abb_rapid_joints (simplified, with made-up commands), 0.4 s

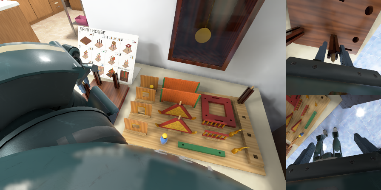R joints 125 44 -98 110 -61 97 -114, 382 -166 455, 0 0 -100, 0 -100 0, 110. L joints 106 117 -126 91 -98 69 -78, 185 636 114, 0 0 -100, -83 -56 0, 34. Torso joints 464. Base. Head 49 49. Camera 81 59 629, 44 50 -75, 75 -66 0
T_ROB_R: MoveAbsJ [125.2,43.8,-97.7,109.5,-60.5,97.5,-114.1], v10, fine, tool0;
T_ROB_R: g_MoveTo 110.0;
T_ROB_L: MoveAbsJ [106.2,116.6,-126.1,90.7,-97.8,68.9,-77.7], v10, fine, tool0;
T_ROB_L: g_MoveTo 34.0;
Set_torso [463.9];
Set_base [0.0,0.0,0.0];
Set_head [48.7,48.6];

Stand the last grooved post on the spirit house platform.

T_ROB_L: MoveAbsJ [105.7,116.9,-124.6,91.3,-97.8,69.8,-77.7], v20, fine, tool0;
T_ROB_L: g_MoveTo 37.5;
Set_base [0.1,-0.1,0.0];
